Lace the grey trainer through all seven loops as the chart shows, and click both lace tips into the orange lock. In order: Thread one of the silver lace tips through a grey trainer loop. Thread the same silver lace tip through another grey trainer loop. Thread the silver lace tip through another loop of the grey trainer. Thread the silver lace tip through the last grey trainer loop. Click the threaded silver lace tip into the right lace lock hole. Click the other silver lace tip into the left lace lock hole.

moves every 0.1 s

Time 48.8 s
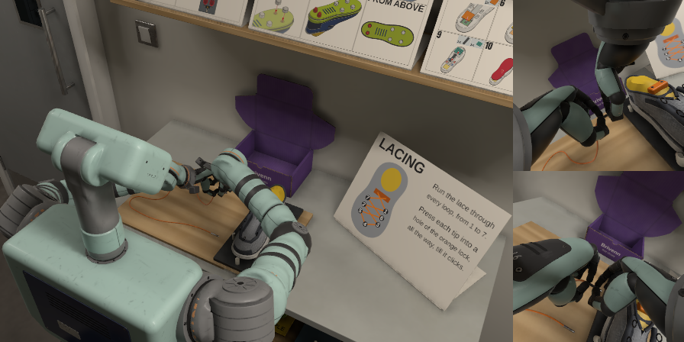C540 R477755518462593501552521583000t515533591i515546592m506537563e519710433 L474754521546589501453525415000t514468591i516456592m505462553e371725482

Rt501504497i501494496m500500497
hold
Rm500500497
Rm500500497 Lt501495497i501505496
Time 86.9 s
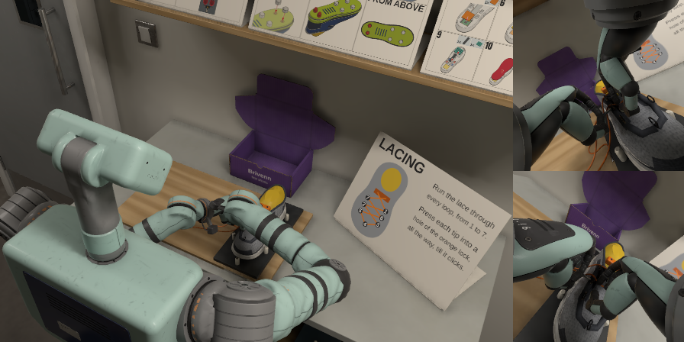C540 R495764497483598510554501584005t515526590i515551591m505537563e538720415 L487765503547587512451537421000t516467590i516456592m506462553e391754448

R503499504
R503499504
Ri499503501
R500499500i499504502
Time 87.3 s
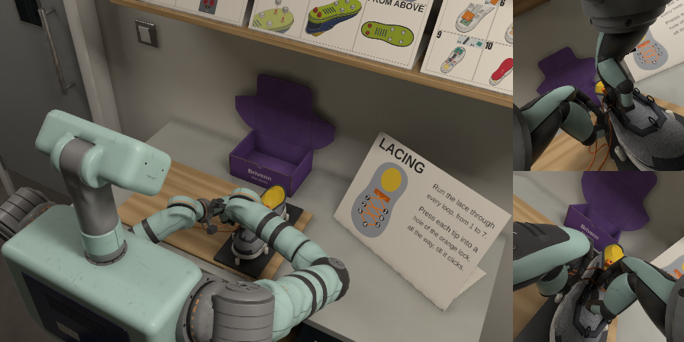C540 R495764498483598510553501585004t515526590i515549590m505537563e538719416 L487764503547587512451537421000t516467590i516456592m506462553e391754448

R500499498i499505502
R500499498i499505502
R500499498i499505502 Lt499491496
hold
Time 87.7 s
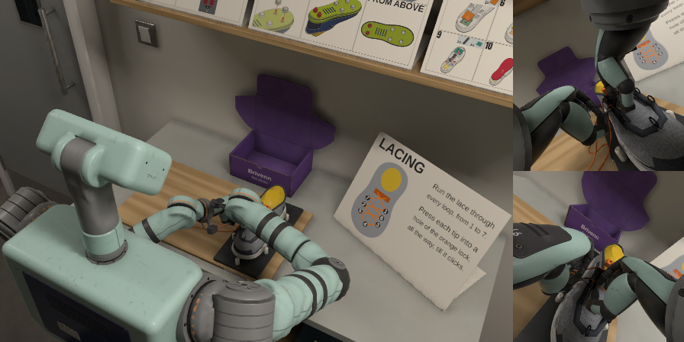C540 R495763498483598510553501585005t515527590i515551591m505537563e538719416 L487765503547587512451537421000t516467590i516456592m506462553e391754448

Ri499504501
Ri499504501
hold
hold
R501500500499501500500 L501499499501499501500e500499502
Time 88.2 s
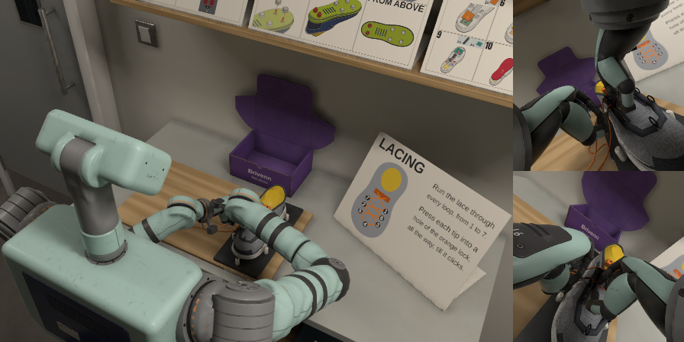C540 R495763498483598510554501584006t515526590i515552592m505537563e538719416 L487765503547587512451537421000t515467590i516456592m506462553e391754448

L502499498501498501500e501499503
Le501499502
R500500500 L501499499500499500500
L503498498e501499503
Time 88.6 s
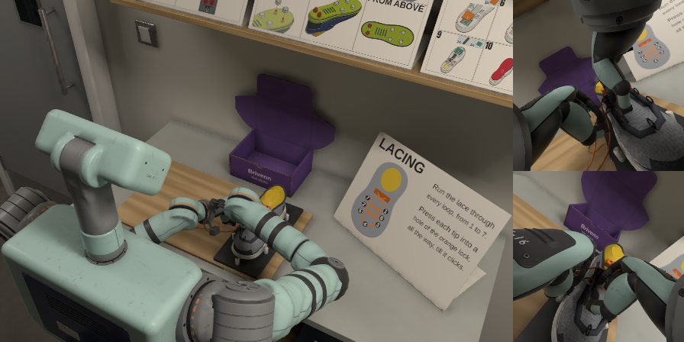C540 R495763498483598510554501584006t515526590i515553592m505537563e538719416 L488765503546588514453537420000t515467590i516456592m506462553e391753448

Ri500503501 L504498497e500498506
R500501501 L505497496e502498506
L507497495e503498505
R500500500499500500500i499502501 L506498495e503497506
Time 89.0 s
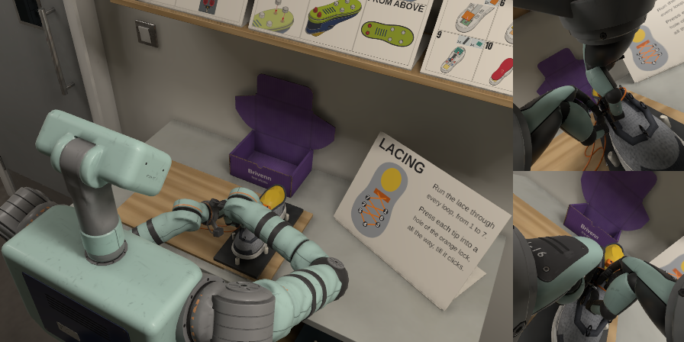C540 R495763498483598510554501584005t515526590i515552591m505537563e538719416 L491764501546588514453538420000t515467590i516456592m506462553e392752451

L505498497e501497506
Lt501489494i502511493
hold
hold
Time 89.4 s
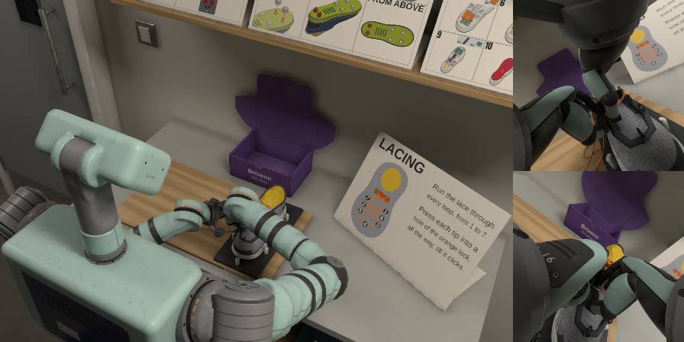C540 R495763498484598509554501584005t515526590i515552592m505537563e537719417 L491764501546588514453538420000t515466590i516456592m506462553e392752452

Rt500504500i500496500
hold
Rt500504500i501495500
Rt500503500i501495500
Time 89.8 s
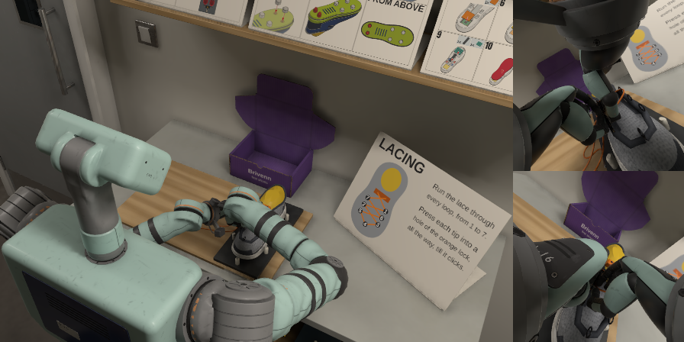C540 R495764498484598509554501584000t515530590i516548592m505537563e537719417 L491764501546588514453538420000t515466590i516456592m506462553e392752452

Rt500503500i501495500
Rt499500500i501495500
Rt500497500i501495499
Rt500501499i500498498
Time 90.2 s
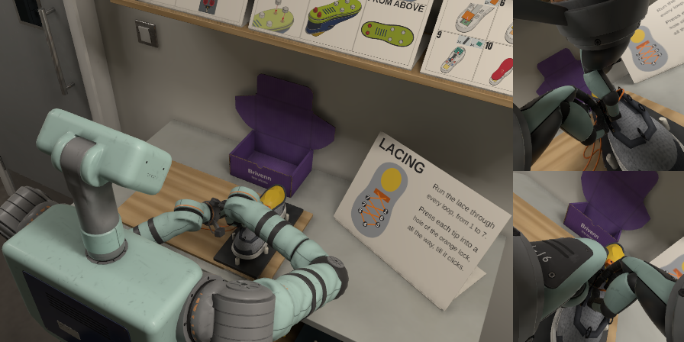C540 R495764498483598509554502584000t515530591i516545593m505537563e537719416 L491764501546588514453538420000t515466590i516456592m506462553e392752452

Rt500505498i500496497m500500498
Rt501507497i501494496m500500497
Rt501506497
Rm500500497
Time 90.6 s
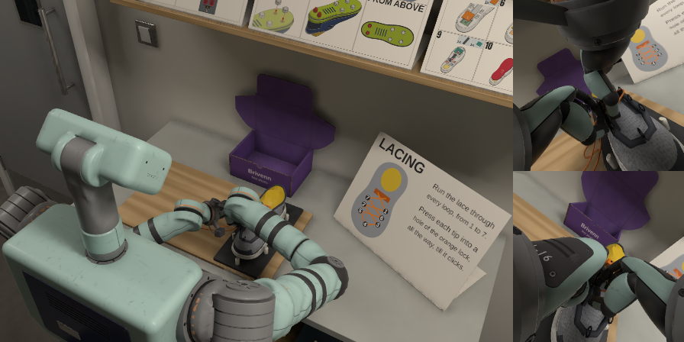C540 R495764498483598509554502584000t515533589i517544592m505537560e537719416 L491764501546588514453538420000t515466590i516456592m506462553e392752452

Rt500502499i500496498m500500497
R499499499
Rm500500497
Ri500497498m500500499
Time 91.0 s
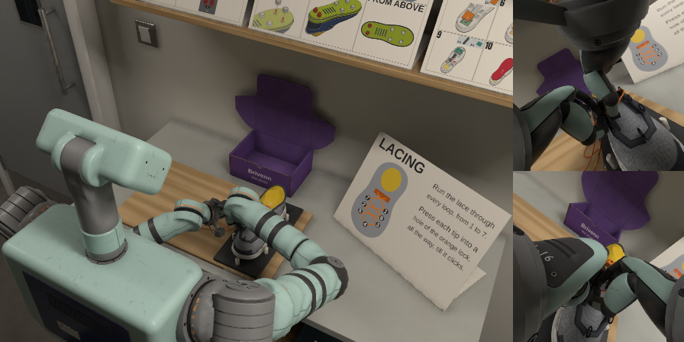C540 R495764498483598509554502584000t515532589i516544591m505537557e537719416 L491764501546588514453538420000t515466591i516456592m506462553e392752452

Rt500499500i500501499m500500502
Rt500497501i500505500m500500505
Rt500496501i499506500m500500504
Rt500496501i499506501
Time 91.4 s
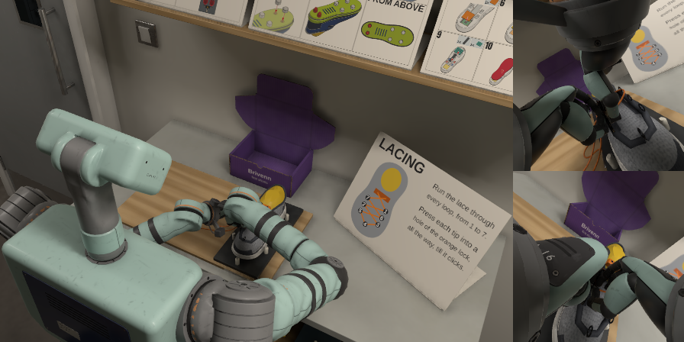C540 R495764498483598509554502584000t515529590i516548591m505537561e537719416 L491764501546588514453538420000t515466591i516456592m506462553e392752452

Ri499505501m500500502
Rt500499500i499505501
Ri499505501
R501498499i499504502
R501496499 L501498498
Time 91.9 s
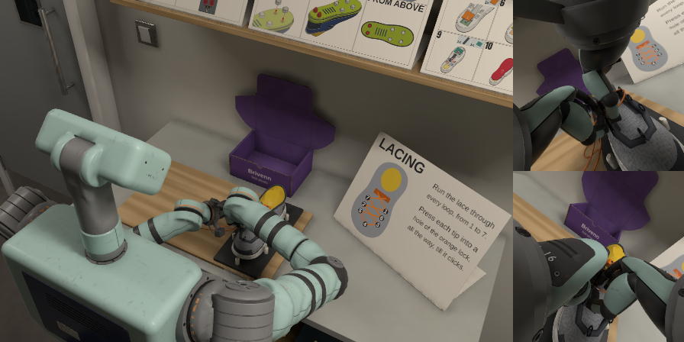C540 R495763498483598509554502584004t515528590i515552592m505537562e537719416 L491764501546588514453538420000t515466591i516456592m506462553e392752452

hold
R501497499
Ri500499500 L501498498
hold
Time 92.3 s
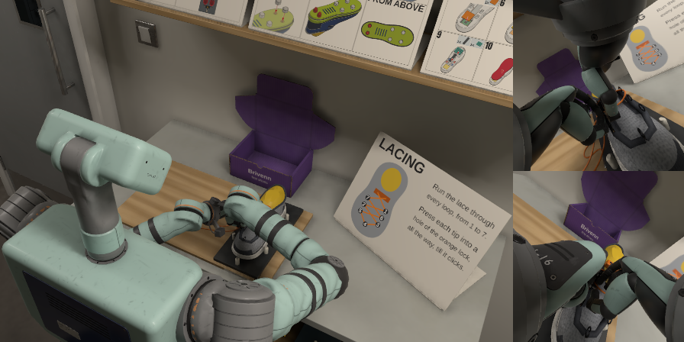C540 R495763498483598509554502584004t515528590i515553592m505537562e538719417 L491764501546588514453537420000t515466591i516456592m506462553e392752452

R500499499i501498499
Ri500498499
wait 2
R500498499499500497500 L501498498498500497500
R499498499497500494500 L500499498496500494500
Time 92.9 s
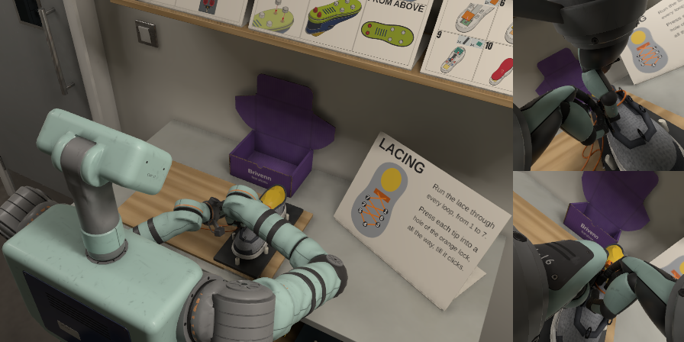C540 R495763498486599507554501584003t515528590i515551592m505537562e537719417 L492764501549586512454537419000t515466591i516456592m506462553e392752452

R498498499495500492500e492492512 L499499499495501492500
R499498499494500491500 L500499499495501491500
R499497499495500492500 L500499498496500493500t501490494i501510493
R500498498497500494500 L500500498497500495500t501491495i501509494
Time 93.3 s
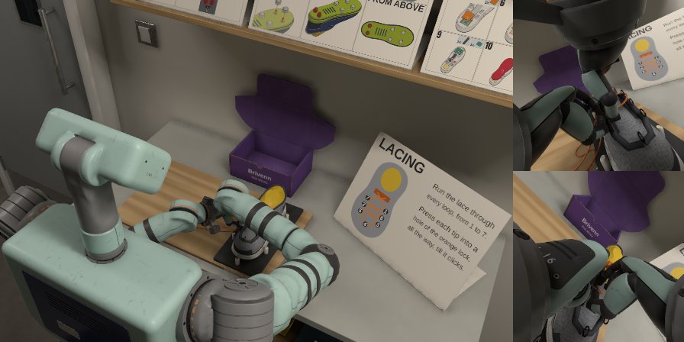C540 R495763498499600500554501584003t515528590i515551592m505537562e533716422 L491764501558581506458537417000t515466591i517456592m506462553e389752451

R500498498 L501499498498500497500t501490494i501510493
Lt501489493i501511493
Lt502489493
Li502511492
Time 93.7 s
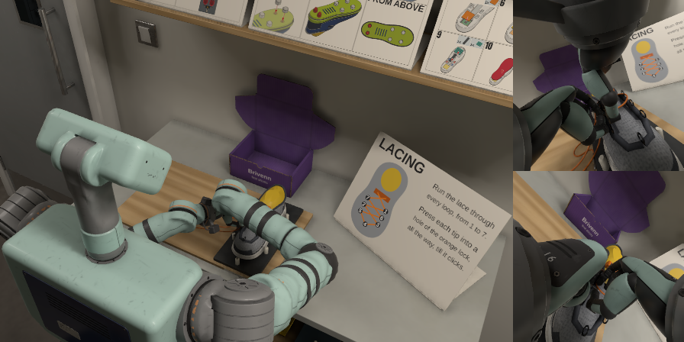C540 R495763498500600499554501584003t515528590i515551592m505537562e532716423 L491764501560580505459536417000t515466591i517456592m506462553e389752451

hold
hold
Lt502490494i502510494
Lt502489493i502511493
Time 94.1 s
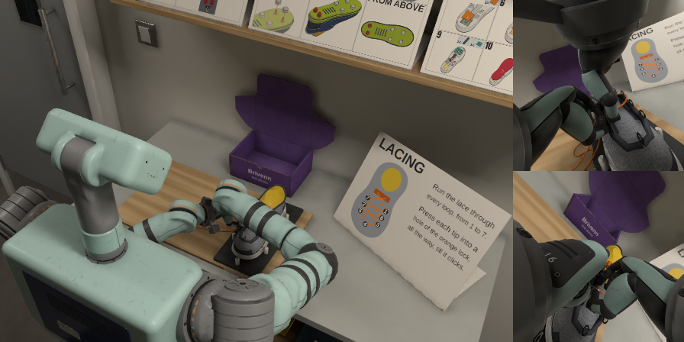C540 R495763498500600499554501584003t515528590i515551592m505537562e532716423 L492764501560580505458536417000t515466590i516456592m506462553e389752451

hold
hold
Rt500502500i500497500
Rt500504500i501495500
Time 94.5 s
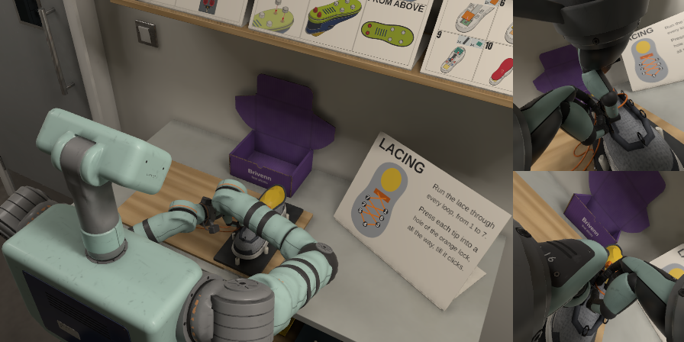C540 R495763498500600499554501584003t515528590i515550592m505537562e532716423 L491764501560580505458536417000t515466591i517456592m506462553e389752451

hold
Rt500504500i501495500
R500499498t500498500i501494499
hold
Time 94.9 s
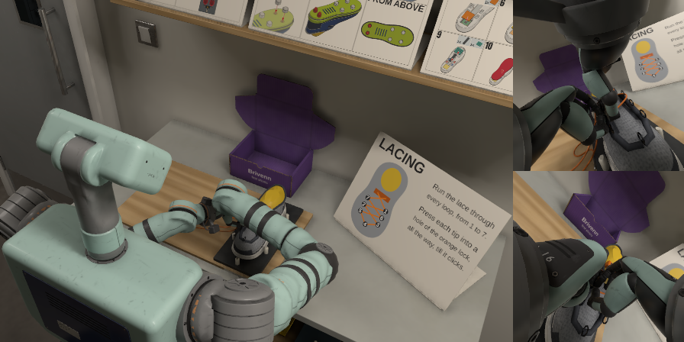C540 R495763498500600499554501584000t515531591i516546593m505537562e533716423 L491764501560580505458536417000t515466591i517456592m506462553e389752451

Ri501494498
Ri501494498
R499498498t500501500i500498499
Rt500505498i500496497m500500499
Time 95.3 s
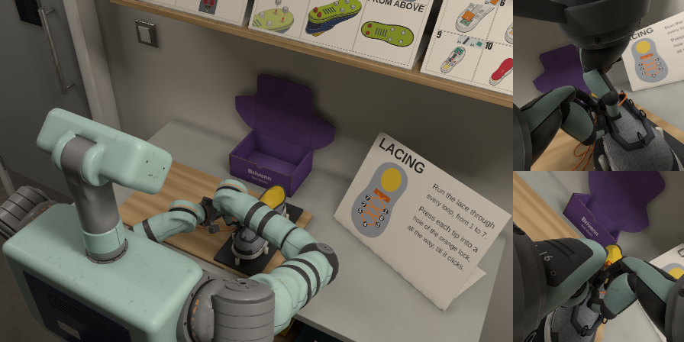C540 R495763498500600499554501584000t515529590i516544593m505537562e533716422 L491764501560580505458536417000t515467591i517456592m506462553e388752451

Rt500506498i500496497m500500497
hold
Ri501495497m500500497
Rt501504498i501494496m500500497
Rt501505498 Lt501492495i501508495
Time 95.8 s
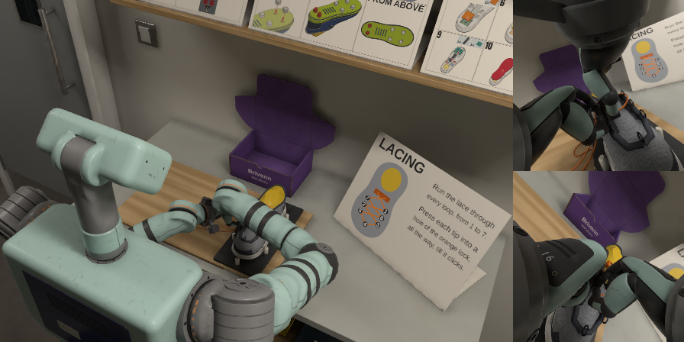C540 R495763498500600499554501584000t515532590i516544592m506537559e533716422 L491764501560580505458536417000t515467591i517456592m506462553e388752451

Ri502493496m500500497 Lt500498499i500503499
Lt500501500i500499500
Rm500500497 Lt501501500i501498500
L502499498t501502500i501497500
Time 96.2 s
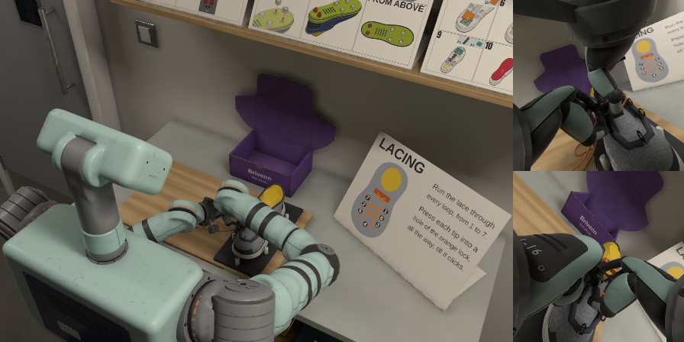C540 R496763498500600500555500583000t516532590i521544593m506537556e533716422 L491764501560580505459536417000t515468590i516455592m506462553e388752451

Lt500503501i500496501
Rt500506498m500501499 Lt500506501i500493501m500500502
Lt500506501i499492501m500500505
Lt500506501i498491502m500501506
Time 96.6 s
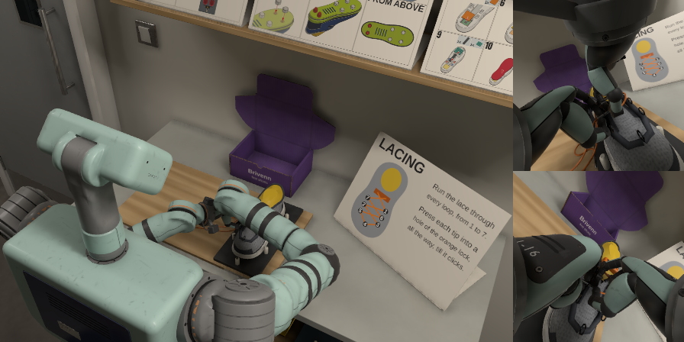C540 R496763498500600500556500583000t515532590i521543593m506537553e533716422 L491764501560580505459536417001t515472591i516453590m506463555e388752451

Lt500501500m500501506
R496498499 Lt500499500i498492503m500500504
R498497497 L502496499t500498500i498493503
R501496495499498499500 L500495499m499500502
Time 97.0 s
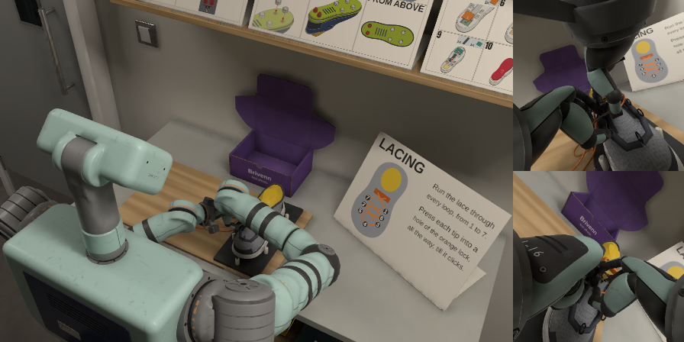C540 R496763498500600500555501583000t515533590i521543593m506538553e533716422 L491764501560580505458536417005t514473590i515447591m506463561e388752451

R504494494498499497500 L499492499t500497499i500502500
R507491493497499495500 L498490500t500494497i501507497m500500498
R509488492496499493500 L498489499t500495498m500500497
R512488492495500494500t501505498i497495497m500500499 L502489498
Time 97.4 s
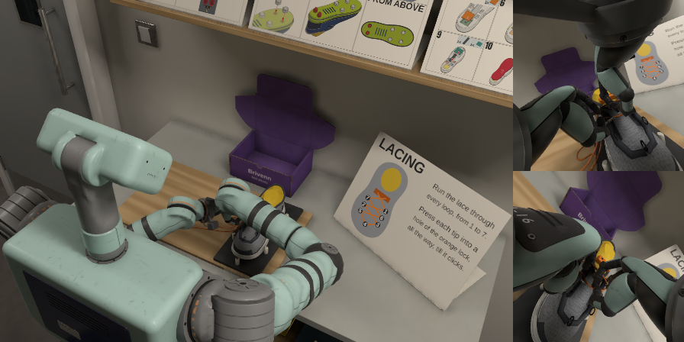C540 R499759495506600496554500584000t514534590i520541591m506538553e535714422 L491760501560580505458536417000t515469589i515450590m505463560e388752452

R518489492496500499500 L510488497499500500500m500500498
R524489493497500505500i497496497 L518488495497500500500t500503501i500500501m500500503e518497507
R530489494498500510500 L527487492495500500500t500504502i499498502m500500502e523493514
R532489494499500513500t502505497 L534486490494500499500e526488520
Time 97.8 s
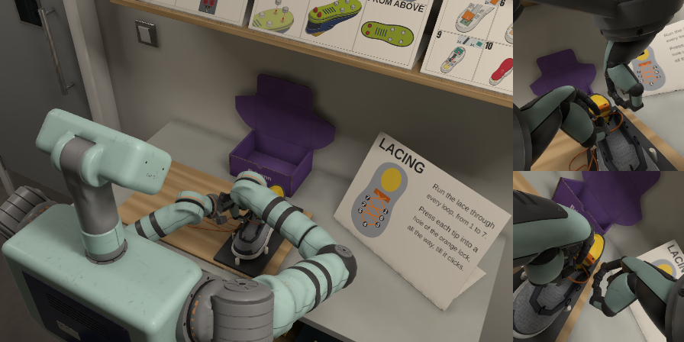C540 R509755492501600491554508584000t513534590i519541591m506538552e543712417 L499755499560580501458533415000t515470590i515451591m505464561e396750455

R531490494499501515500 L536485489494500499500t500502501m500500502e528484523
R528491495500501514500t502501500i498499499 L534486489494500499500e527482522
R521493497500500510500m500500502 L528488491495500499500e523483519
R513495498500500507500i499499499m500499503 L519490494496500499500e517486515
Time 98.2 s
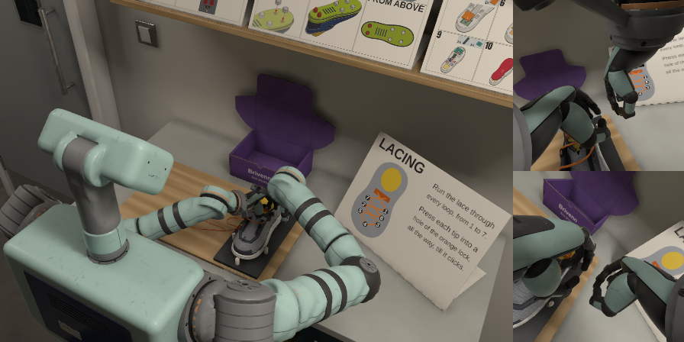C540 R520752490482598490552518583000t513534590i517542592m506538552e551710409 L513751495561579495459526413002t515472591i515449592m505464562e407743464

R505497498t501501499m500499503 L509494497
Rm500500503
Rm500500502 L498497499
Rt501501499
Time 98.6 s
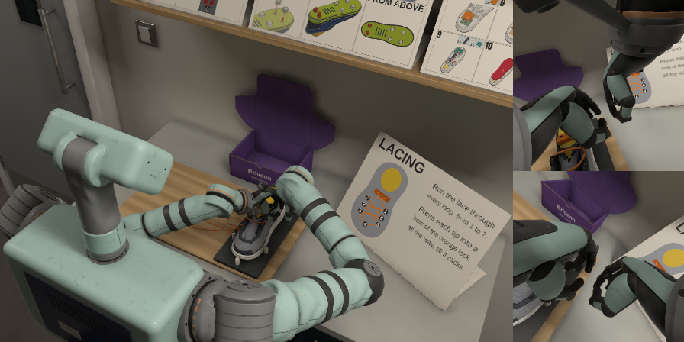C540 R523751490478597490551521583000t514534590i517542592m506537557e552710407 L517749494562579493459524412003t515472591i515449592m505464562e409742466

Ri500499499
hold
hold
Rt501501500
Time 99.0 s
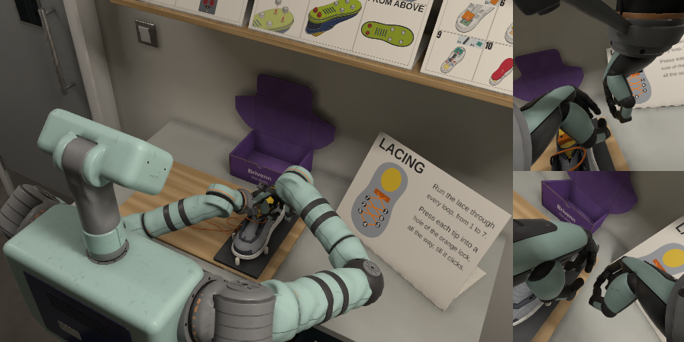C540 R523751490478597490551520583000t514534589i517543592m506537557e552710407 L517749494562579493459524412003t515472591i515449592m505464562e409742466

hold
R498498500
R497498500 L498499500
hold
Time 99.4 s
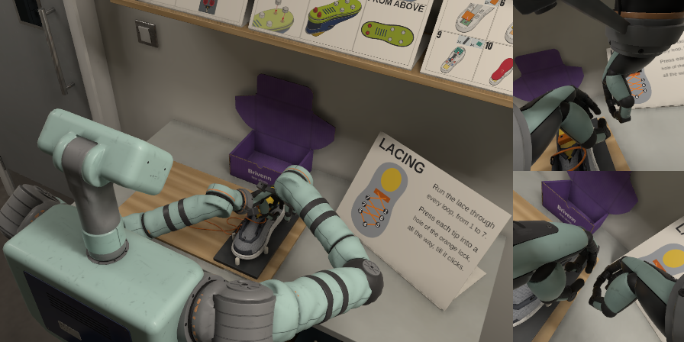C540 R522751490478597490551520583000t514534590i517543592m506537557e552710408 L516749494562579493459524412003t515472591i515449592m505464562e409742466

hold
L497498500
R500494499t501500500i500500499m500500501 L488495504
R500490498t501497500i500504500m500500503 L477491508
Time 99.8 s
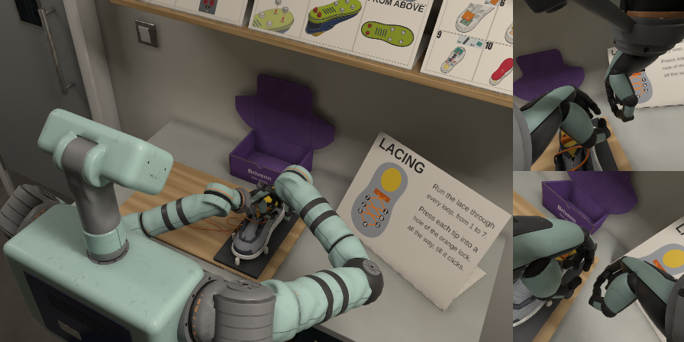C540 R522751490478597490551520583000t514533590i517543591m506537557e552709408 L514748495562579493459524412003t515472591i515449592m505464562e407742466

R499487499t500494500i499508500m500500505 L468489512
R497486501t500494501i499508501 L464488515e469496513
R490488508501500502500 L462491516
R483490516502500504500i499502500 L462495516500500501500
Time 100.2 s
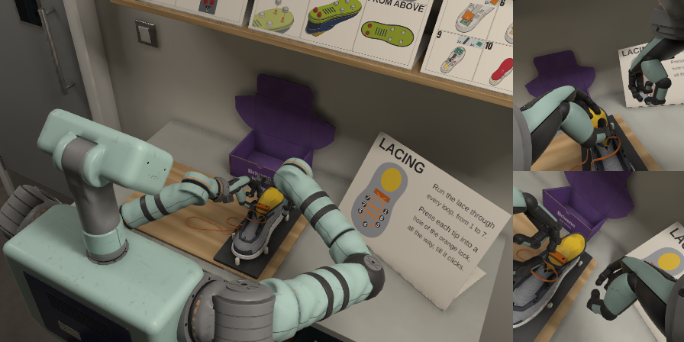C540 R521746492477597491551521583004t514528590i516551592m506537562e552707409 L499744501562578493459524412003t515472591i515449592m505464562e394741470

R476492523502500507500 L461501517501500504500
R470493528503501509500t500501500 L460508517502501508500
R468494530505501510500 L460513517503501512500
R469495530505500510500 L463516516503500515500
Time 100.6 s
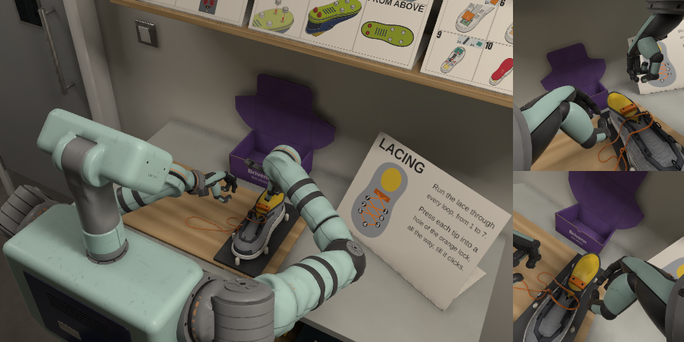C540 R508743504464593495549524584004t514528591i515551592m506537562e544707419 L481748509552585495456522413003t515472591i515449592m505464562e379737473

R473496525504500508500 L471514512503500514500
R480497519504501506500 L480509507503500511500
R490498509503501504500 L490504503
R497498501
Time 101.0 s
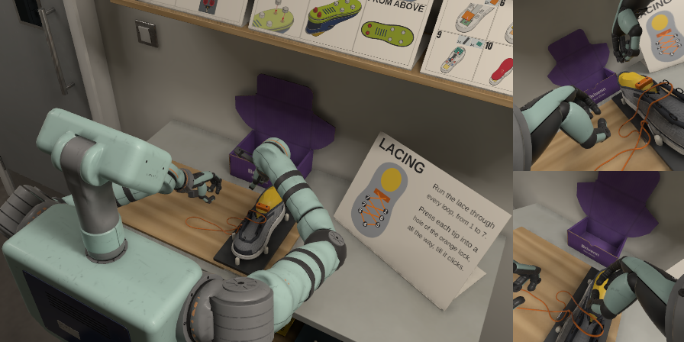C540 R499742513455590498547525585003t514528590i515551592m506537562e536708425 L471753513539592498453518414003t515472591i515449592m505464562e373734475

hold
hold
hold
hold
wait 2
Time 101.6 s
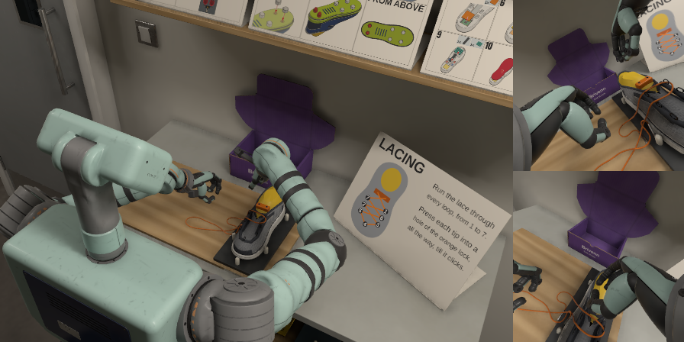C540 R499742513455589499547524585003t514528590i515551592m506537562e536708425 L471753513538592498453518414003t515472591i515449592m505464562e373734475

R501498498 L501498498
R502498498
L501498498
hold
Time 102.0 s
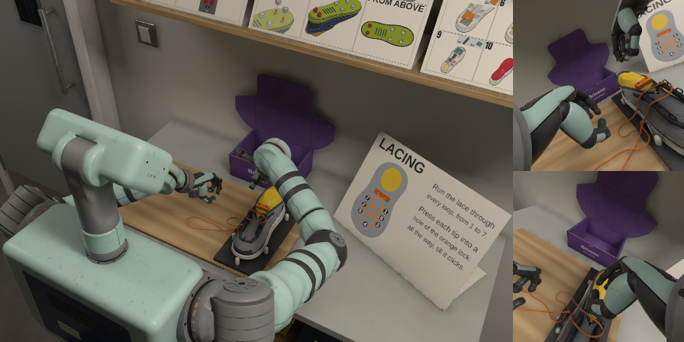C540 R499742513455589499547524585003t514528590i515551592m506537562e536708425 L472753513538592498453518414003t515472591i515449592m505464562e373734475

hold
hold
L498515501498500503500
L496533504495500505500e501500500
L495543505493500506500
